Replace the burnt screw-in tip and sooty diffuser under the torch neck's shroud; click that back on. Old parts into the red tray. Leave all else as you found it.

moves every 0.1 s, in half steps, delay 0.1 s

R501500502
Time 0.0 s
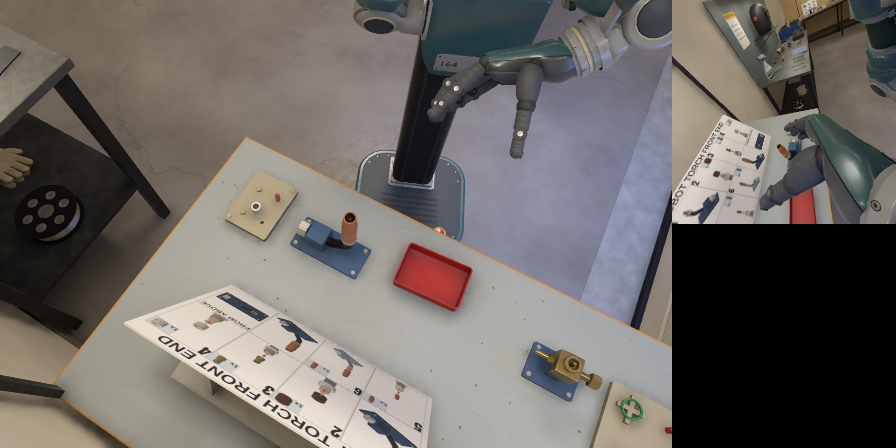C565 R544623339453554430423514562096t515488623i521606624m504606625r487607622l472604602e523576400

hold
Ri501500500r500489501l500498501
Ri502500500m501500500r500458494l502476507
Rm502500500r502436467l506446496
Rm502500500r503448447l507438468
Ri501500500r502475456l504462454
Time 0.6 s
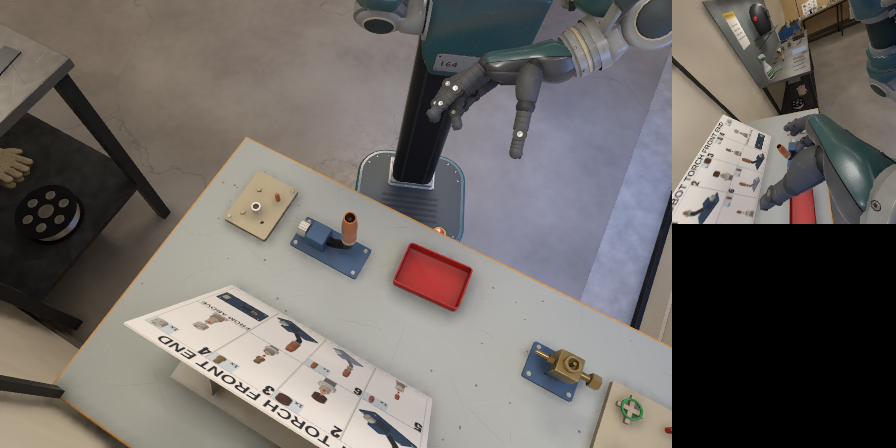C565 R544623339453554430423514562096t515488623i523605624m505606625r488551604l476564606e523576400

Rl502488462
Rl500500484
Ri500498501r500501495l501500494
R502496503t500506501i500491501m500494500
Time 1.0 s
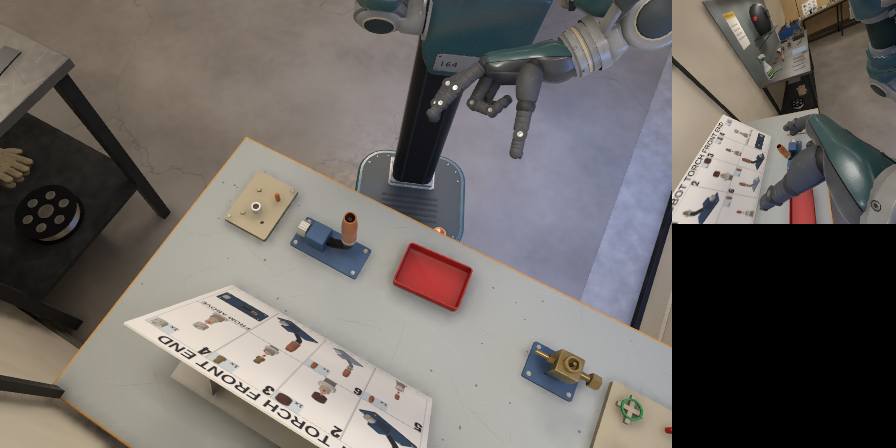C565 R544623339453554430423514562096t515488623i524605624m506606625r490539570l478539561e523576400

R502492503t500511501i500486501m500488500
Rt500511501i500488500m500488500e506496508
Rt500513500i500490499m500488500
Rt500511500i500496500m500489500
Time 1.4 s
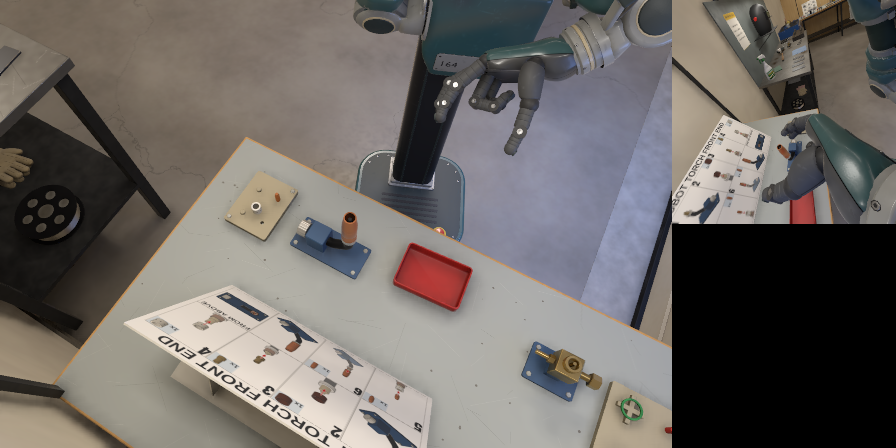C565 R544622339453554430423514562079t515499624i524591625m506595625r490540566l479539559e524575401

Rt500506500i500496500m500495500
Rm501500500
Rt500511500i500493500m500496500r500501498l500500499
R502498503t500501500i500499500m500499500r500500499l500500501
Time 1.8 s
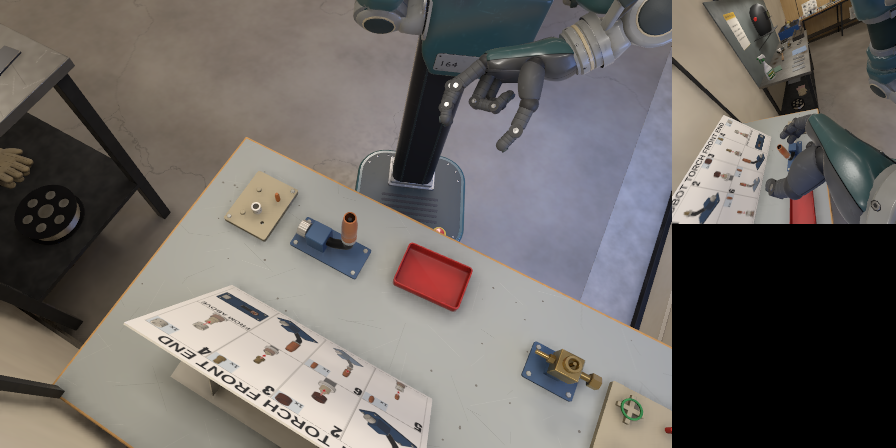C565 R544623339453554430423514562065t515507624i523586625m506588625r490540566l479539559e524575401

R504498505t500512499i500494500m500493499r500500498l500500499
Rt500496500i500502500m500500499r500500501l500500501
Ri500502500m500501500
hold
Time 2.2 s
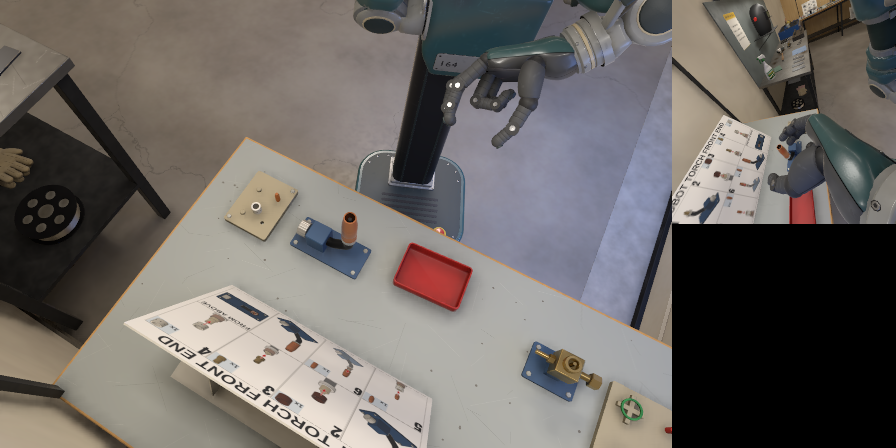C565 R544622339453554430423514562055t515513624i523583625m506584625r490540565l479539559e524575401

Rm500501501
hold
R502492503e502494499
R502480503e502482499
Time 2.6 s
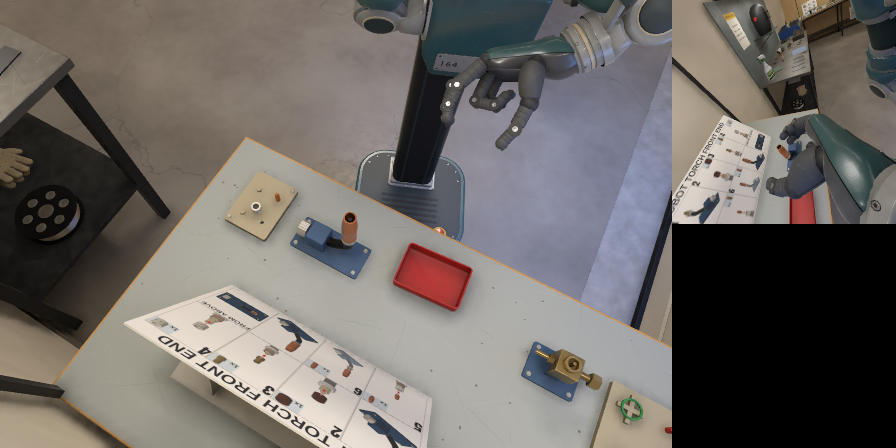C565 R544622339453554430423514562061t515509624i524585625m506586626r490540566l478539560e524575401

R504468502e502468499
R503458500e502460499
R501448502e500456500
R501446502e498456501
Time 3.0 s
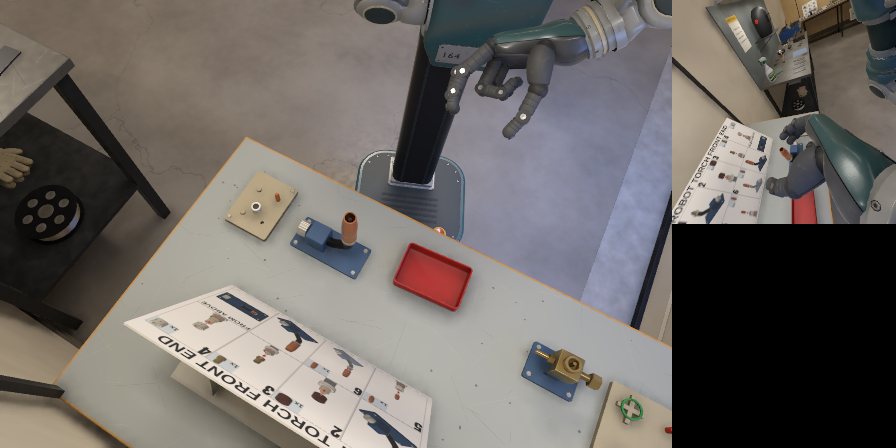C565 R545613339453554430423514562061t515509624i524585625m506585626r490540566l478539560e524567401

R502450503e498456501
R502456503e499458498
R501458502e499458498
R501456502e500458500
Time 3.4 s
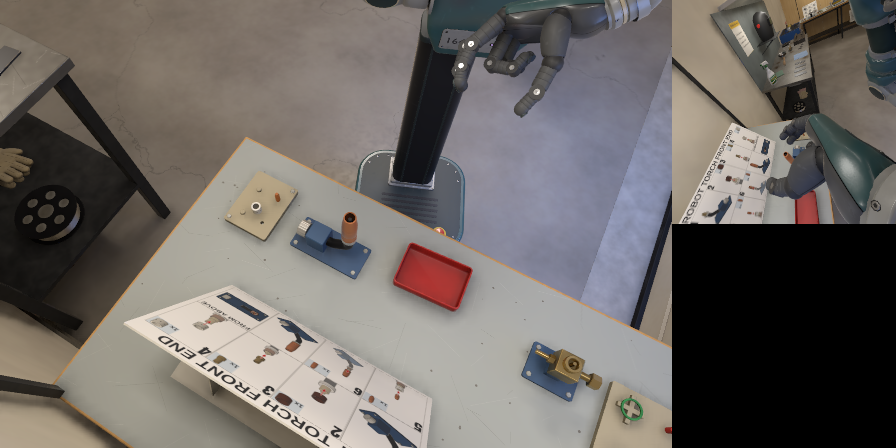C565 R545604339453554430423514562061t515509624i524585625m506585626r490540566l478539560e524558402

R501458502e502458499
R502458503e502458499
R502458503e500458497
R502458503e500458497
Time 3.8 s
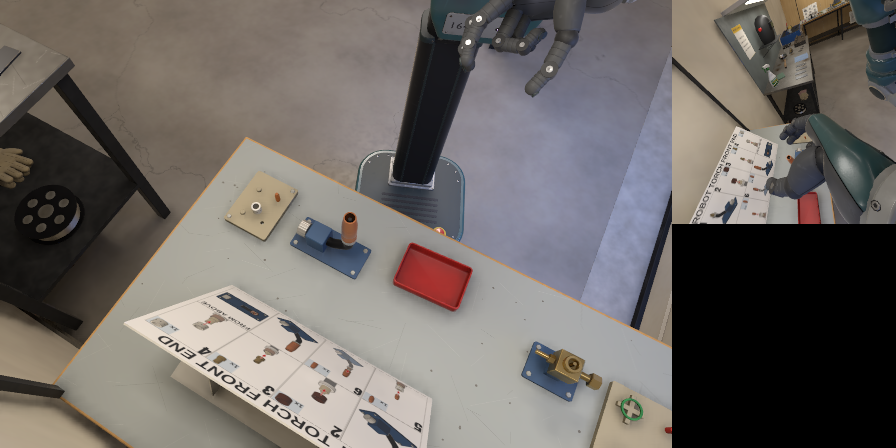C565 R545595339453554430423514562061t515509624i524585625m506585626r490540566l478539560e524549402

R501456502e502458499
R501456502e502458499
R502458503e502458499
R502458503e500458497
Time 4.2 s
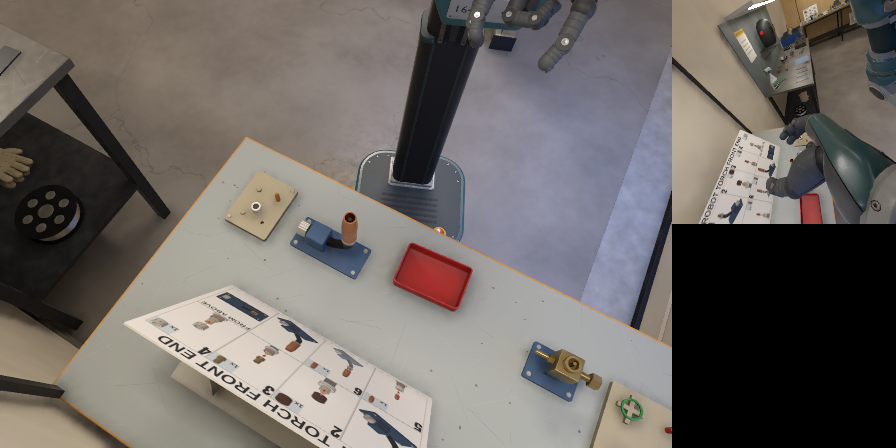C565 R544586339453554430423514562061t515509624i524585625m506585626r490540566l478539560e524540402

R504460502e500458497
R503466500e502458496
R501480502e502470496
R502492503
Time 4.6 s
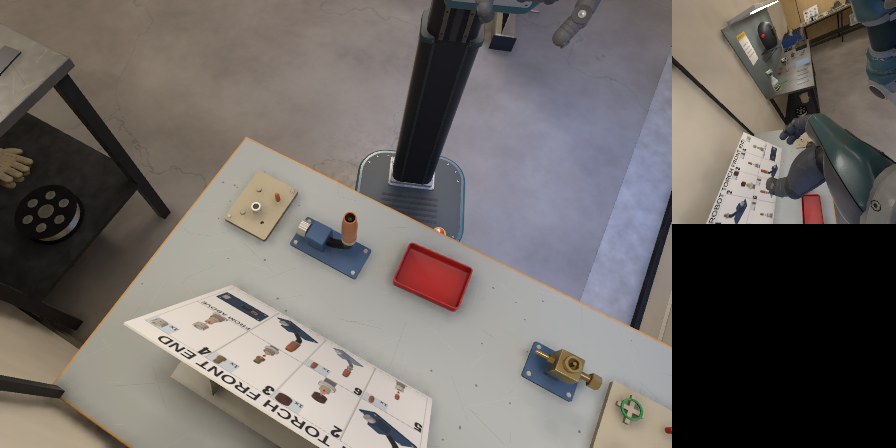C565 R545579339453554430423514562061t515509624i524585625m506585626r490540566l478539560e524532401

R502498503
hold
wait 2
B500500499
B500500490
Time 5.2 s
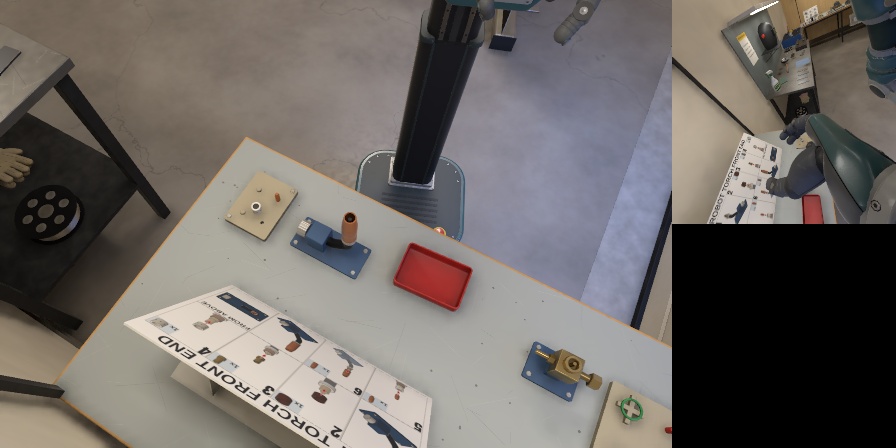C565 R545579339453554430423514562061t515509624i524585625m506585626r490540566l478539560e524532401

B500499474
B500498456
B500497442
B500497433
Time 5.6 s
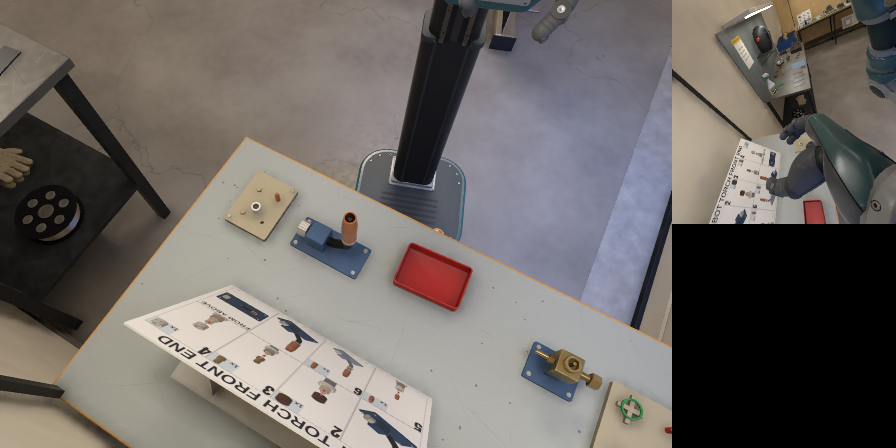C565 R535579341447554434428514568062t515509624i524585625m506585626r490540566l478539560e519532406

B500497429
B500498430
B500498436
B500498447
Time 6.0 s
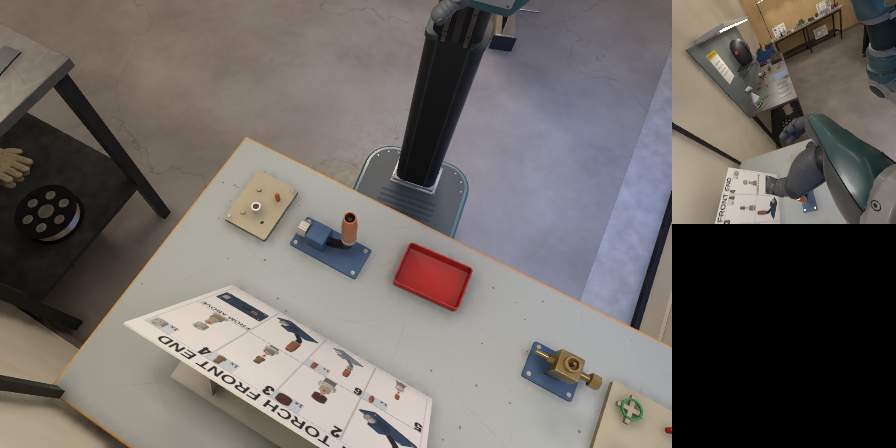C565 R514579350435554446444514581062t515509624i524585625m506585626r490540566l478539560e512532416

B500498462
B500499479
hold
hold
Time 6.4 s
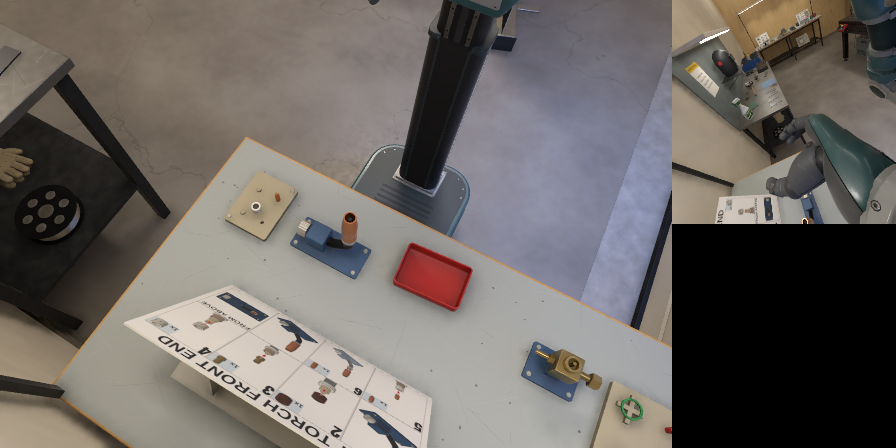C565 R504579355431554453452514586062t515509624i524585625m506585626r490540566l478539560e509532420

hold
hold
hold
hold
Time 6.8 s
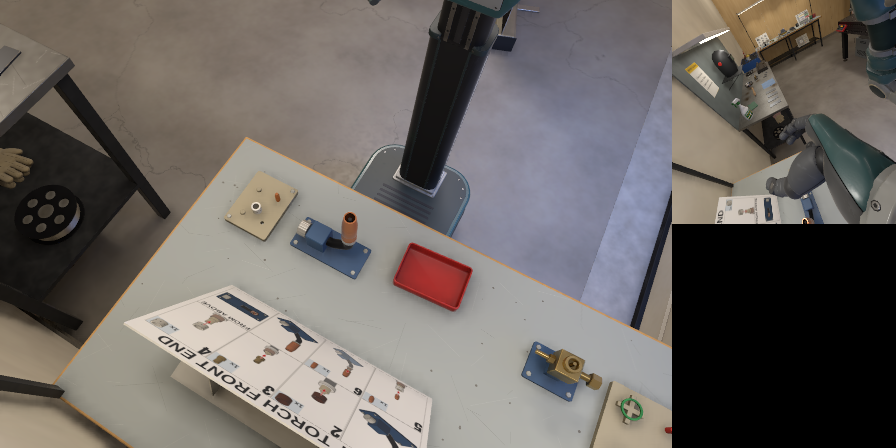C565 R505579355431554452452514586062t515509624i524585625m506585626r490540566l478539560e509532420

R503502500
R504510499499500496500
R508520497499498488500
R509530496500498483500e490502500
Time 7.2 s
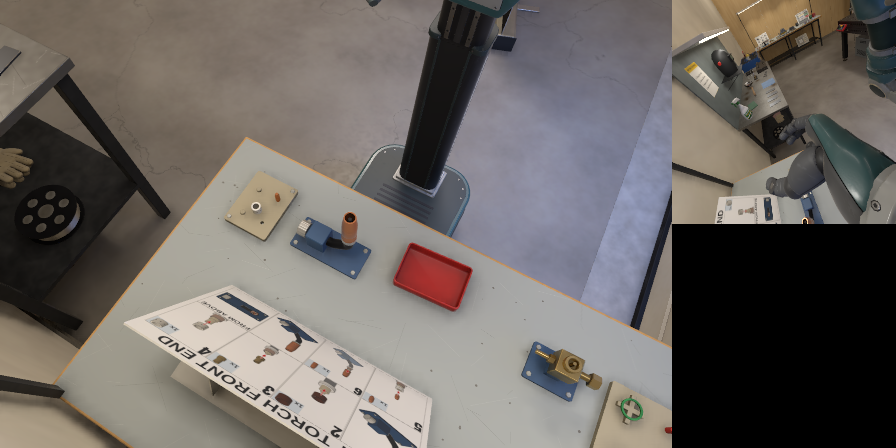C565 R505580355432555452452515586062t515509624i524585625m506585626r490540566l478539560e508532419

R511540494499498478500e490502500
R515548494497498472500e486504498
R522556493495498466500e476506495
R528564494495500459500e474506495
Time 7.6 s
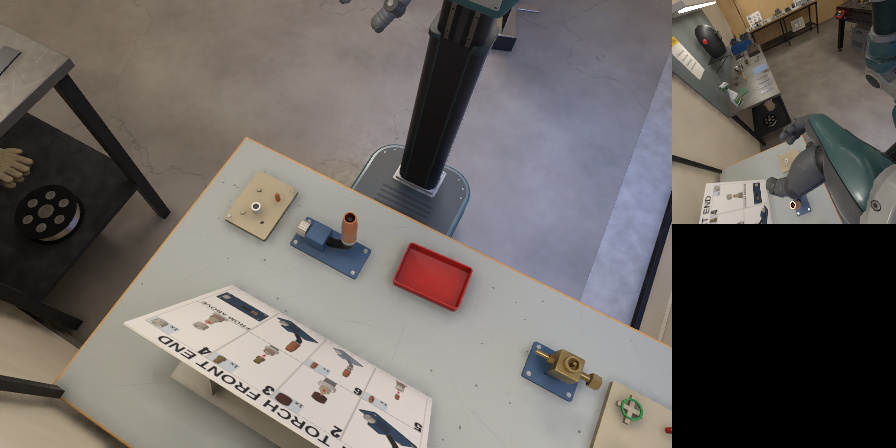C565 R507590353443565450454525585062t515509624i524585625m506585626r490540566l478539560e505533419

R537570493494502455500e471508494
R545572494494504448500e468510494
R556572496493508443500e464512495
R566570498492514439500e462514493
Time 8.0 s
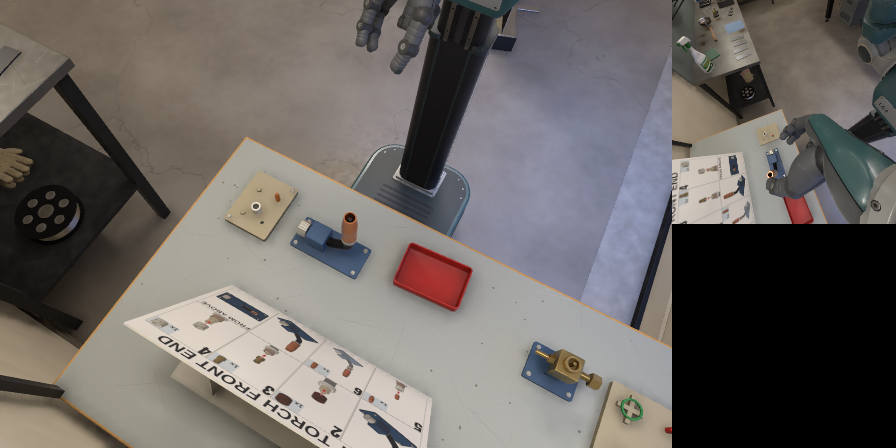C565 R516605351466578447467543584062t515509624i523585625m506585626r490540566l478539560e499535418

R573564498491518434500e458516494
R580554498492524432500e455518493
R585540494492532429500e452520493
R586528489492540426500e452522493
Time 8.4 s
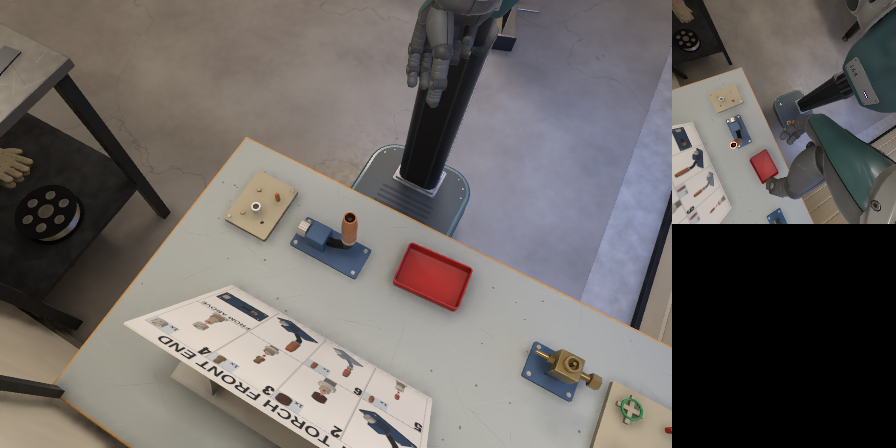C565 R532618350496583444504556583062t515509624i523585625m506585626r490540566l478539560e492538416

R584516483492546426500e451524494
R577502476495552426500e450528492
R565490467498558427500e448530494
R548482457501564427500e446532495
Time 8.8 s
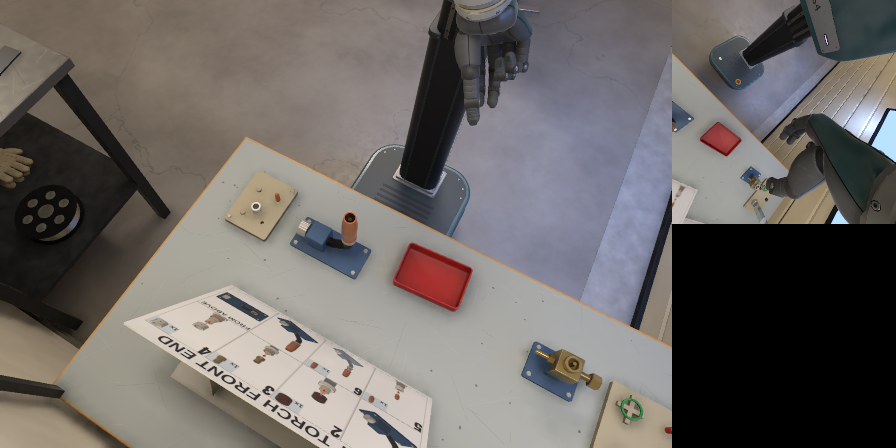C565 R549621345517576437558544569062t515509624i523585625m506585626r490540566l478539560e482543415

R529478449503570430500e448534496
R510478443508576434500e449536495
R488482437511580437500e449540495
R469486431510580440500e446546495
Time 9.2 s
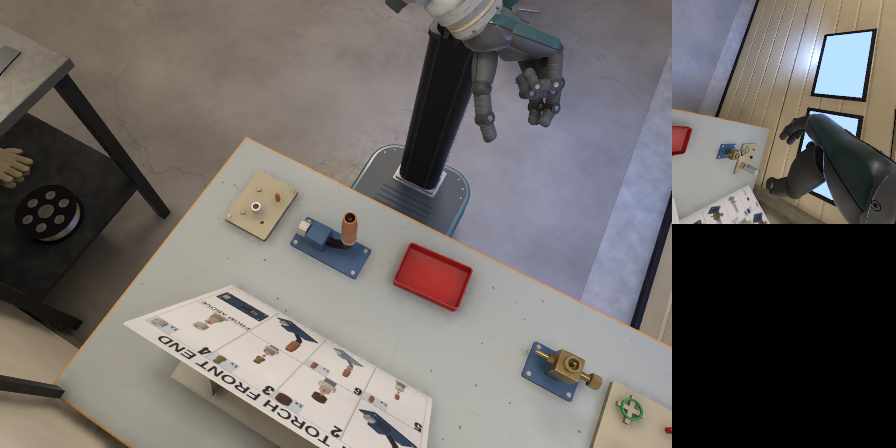C565 R554616333517570430596503527062t515509624i523585625m506585626r490540566l478539560e473549414

R450490425508576444500
R439494421505570454500e441570481
R433502423505560466500e445578476
R429516431507552480500e449584475
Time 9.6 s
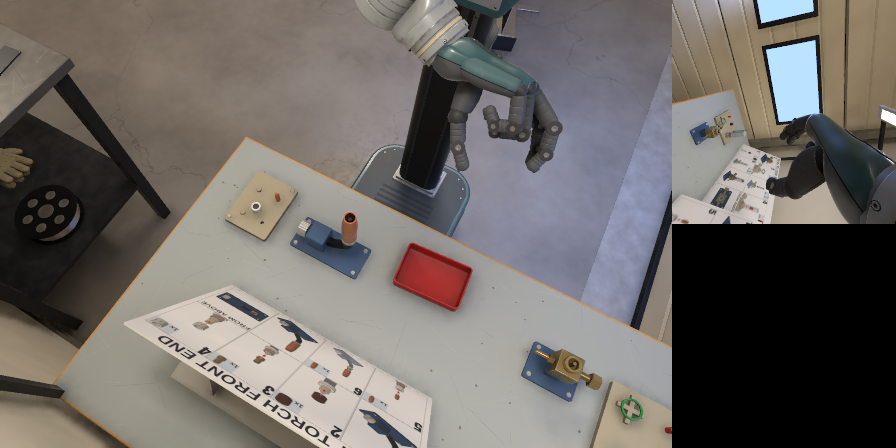C565 R542615317506569428591467475062t515509624i523585625m506585626r490540566l478539560e462562411

R425532446514546489500e452590478
R423550463522538493500e455590483
R424564482529532496500e460586490
R430572497533526498500e466582495
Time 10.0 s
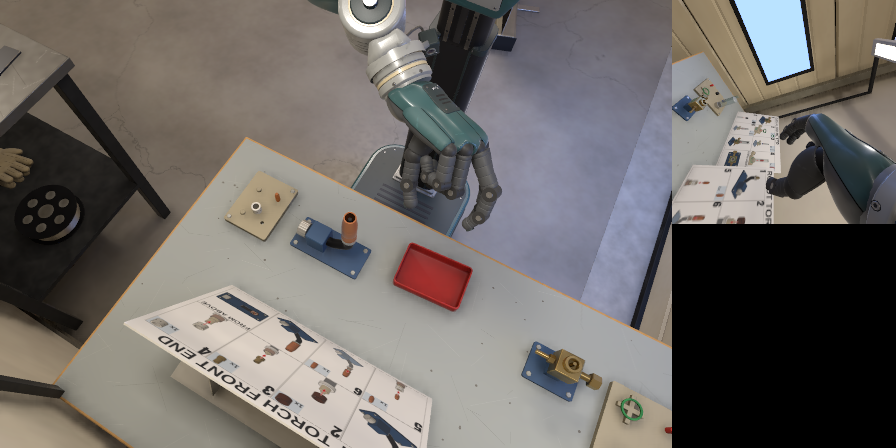C565 R525623308491578438576465445062t515509624i523585625m506585626r490540566l478539560e453579408

R441576511538518497500e472580499
R451576524540510497500e477572502
R461572531539504496500e481564504
R470566537536500495500e482560509
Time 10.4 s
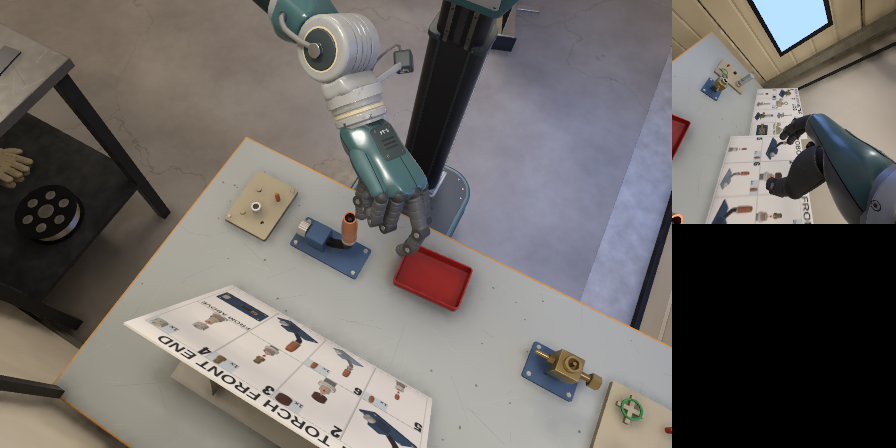C565 R512640312487592464568481429062t515509624i523585625m506585626r490540566l478539560e448595408

R478560541535496494500e486556508
R484550542532492493500e489550508
R491540539527490493500e490544510
R496532535523492491500e493538508
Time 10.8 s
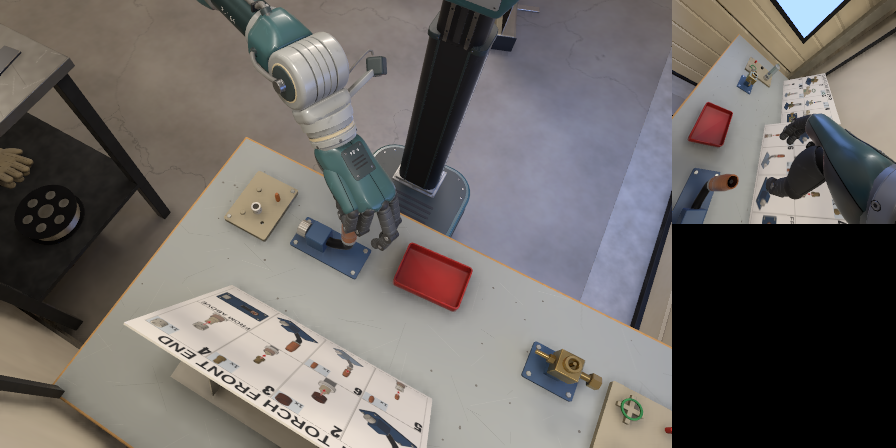C565 R507652321493599486570495429062t515509624i523585625m506585626r490540566l478539560e445605410

R498526531518492491500e493530510
R499518526515492494500e495524506
R501512519509494496500
R503506510506498498500
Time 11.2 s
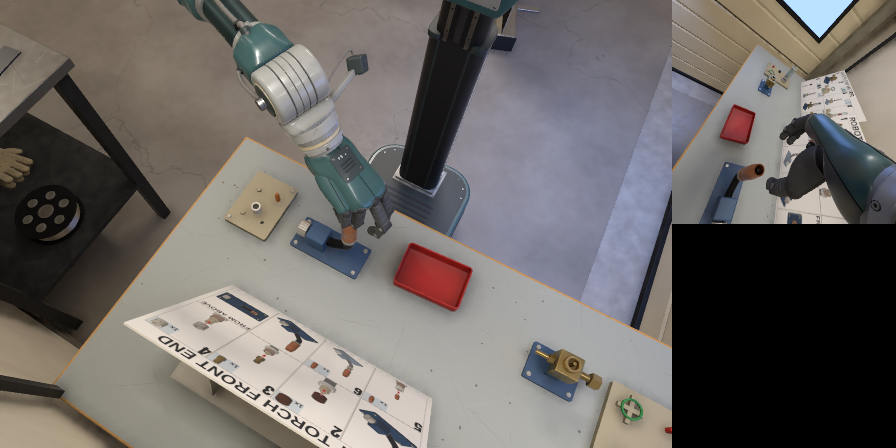C565 R507657327499600498574500432062t515509624i523585625m506585626r490540566l478539560e444610412

hold
R501500502
R503500500500500500500
hold
hold
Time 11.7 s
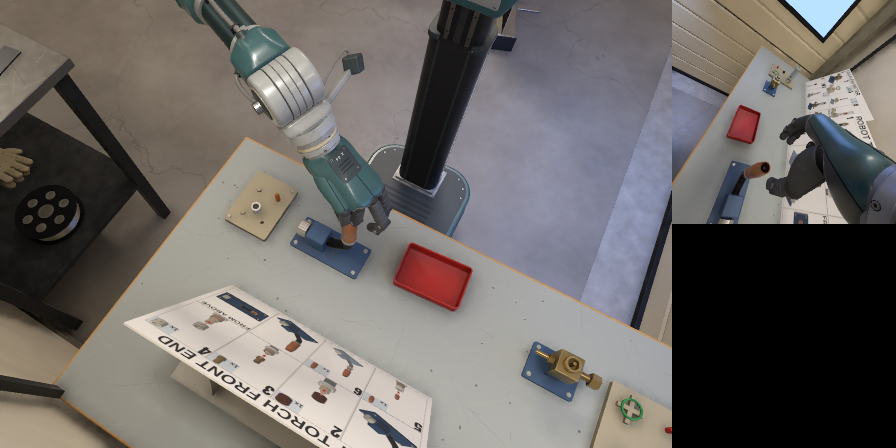C565 R507658328500600500574500433062t515509624i523585625m506585626r490540566l478539560e444610412

hold
R498518504t500504500i500496500m500495500
R495540506t500505500i500495500
R493556508500502500500i500495500m500495500
R492558506t500504500i500495500m500495500
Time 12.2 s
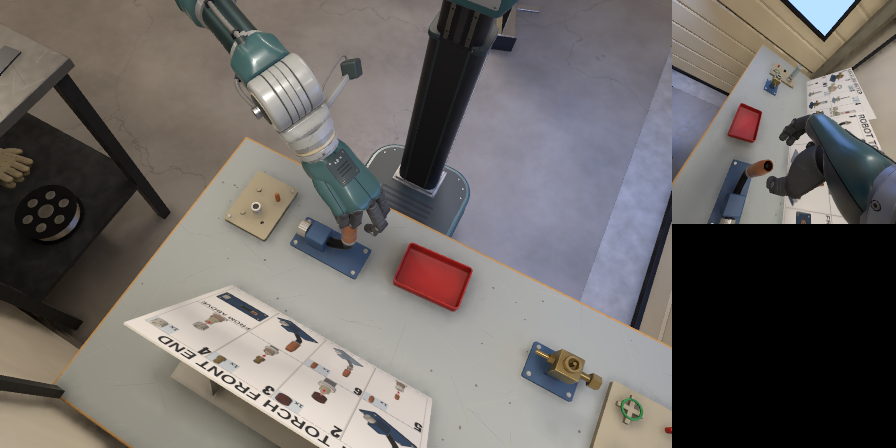C565 R506663329500600500574500433054t515512624i523581625m506581626r490540566l478539560e444614413

R496560505500502500500t500504500i500495500m500494500
R501560502t500504500i500495500m500494500
R504552502t500504500i500495500m500494500e501520502
R503540500t500504500i500495500m500494500
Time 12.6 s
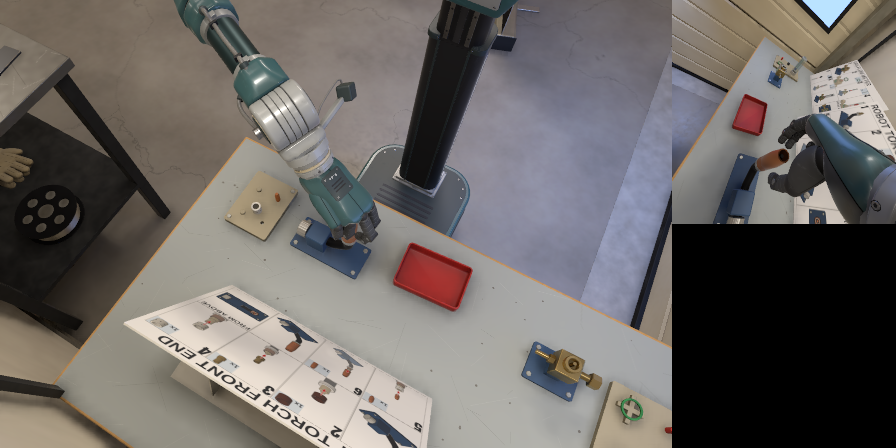C565 R504676330500600500573500432043t515516624i523575625m506575626r490540566l478539560e444620414

R503520500t500504500i500495500m500494500
Rt500504500i500495500m500494500
Rt500504500i500495500m500494500
Rt500505500i500495500m500494500
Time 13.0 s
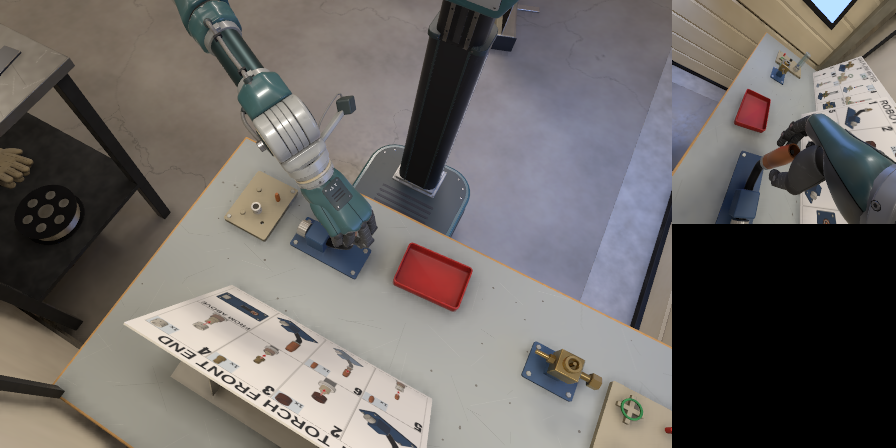C565 R504680330500600500573500432032t515521625i523569625m506567626r490540566l478539560e444621414

R503500500t500505500i500495500m500494500
Rt500505500i500495500m500494500
Rt500505500i500494500m500499499
Rt500501500i500499500m500498499
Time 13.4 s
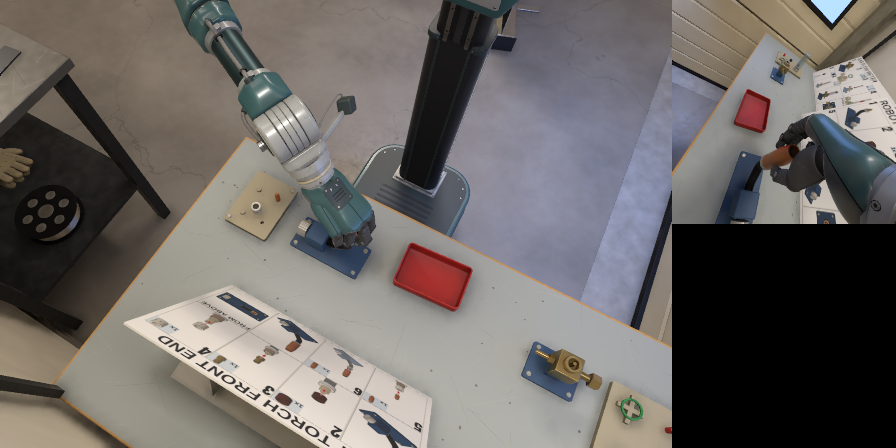C565 R504680329500600500573500432022t515526625i524564626m506562626r490540566l478539560e444621414

Rt501516496i499492498m500491496r500500498l500500499
Rt502528490i498486495m499484493r500500497l501500497
Rt503531488i497483494m499483492
Rt502528489i497485494m499484493r500500497l501501497
R504498502r500500497l501501497
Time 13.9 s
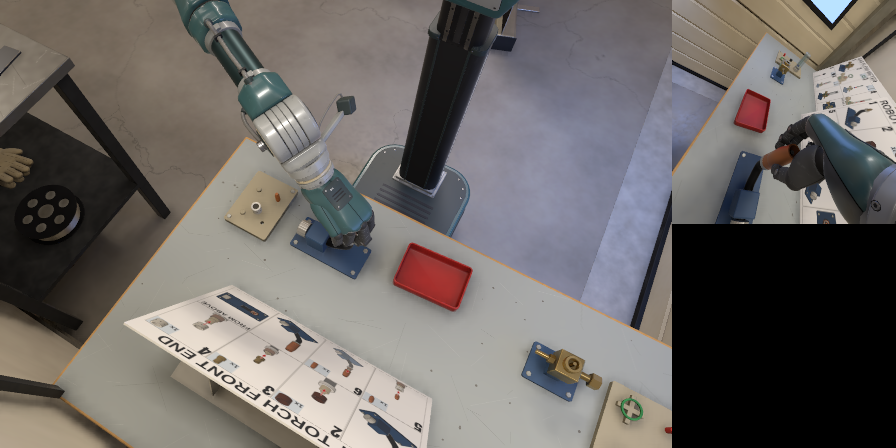C565 R504680330500600500573500432018t516529624i524563626m506561626r490540563l479539557e444621414

R504496502
R503494500r500500497l500500498
R503492500t503531487i498483493m499483491l500500498
R503488500t504535484i497481492m499481490r500501497l500500498
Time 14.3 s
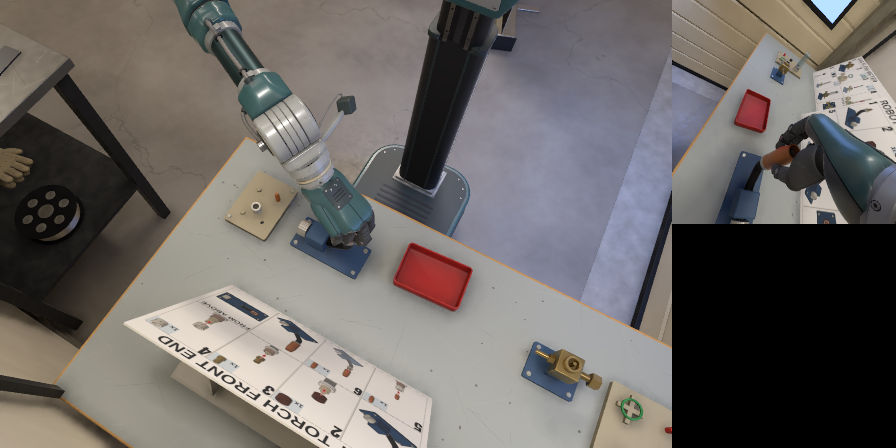C565 R504680330500600500573500432018t515529624i523563625m506561626r490540560l479540554e444621414

R503484500t505538482i497479492m499479489r500501497l500501498
R503480500
R502482503i497479491r500501498l500501499
R502492503t502532486i496483493m497483491l500501499
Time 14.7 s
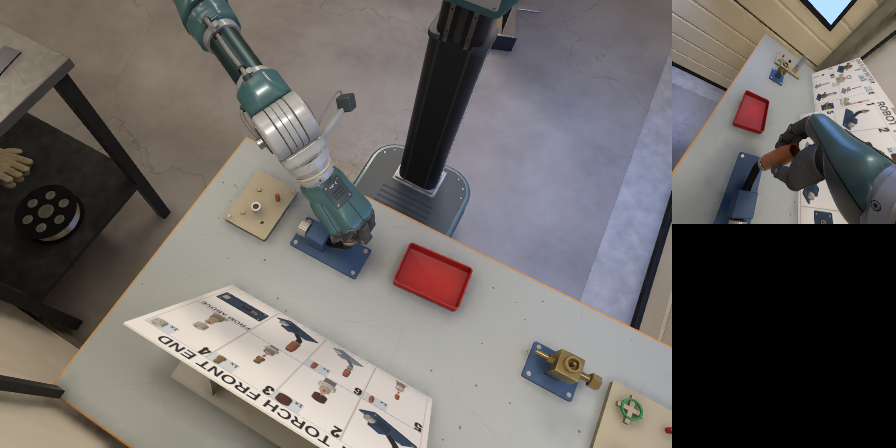C565 R504677329500600500573500432018t516529624i525563626m508561626r490541557l478541552e444619414

R503494500t502527489i496485494m497485492r500501499l500501499
R503494500m498485493r499501499
R504494502r499502499
Rm500486494
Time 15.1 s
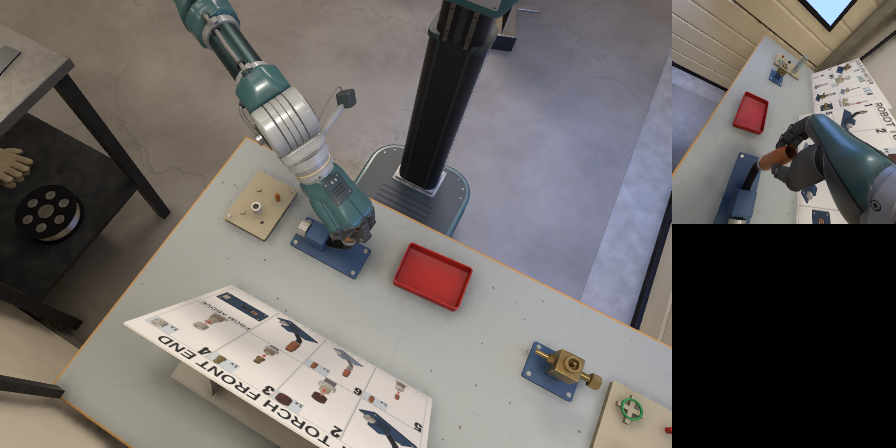C565 R504676329500600500573500432018t516529624i523563625m505560625r490542556l478542551e444619414

Rr500501500
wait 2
R503494500t502523492i498487496m500488495
R503490500t501520493i499488496m500490496
R503488500t501519494i499489496
